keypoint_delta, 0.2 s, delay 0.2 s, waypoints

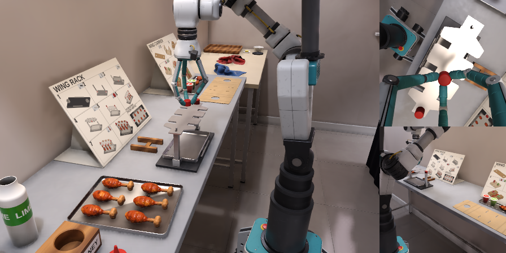R -6 356 954, 1 100 1, -96 1 28, 17, tips 0 -13 199, 16 10 199, -11 7 198. Base. Camera 1399, 0 43 90, 100 0 0

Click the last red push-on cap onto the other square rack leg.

R465494394485501500512500492t501515495i479485491m517491493
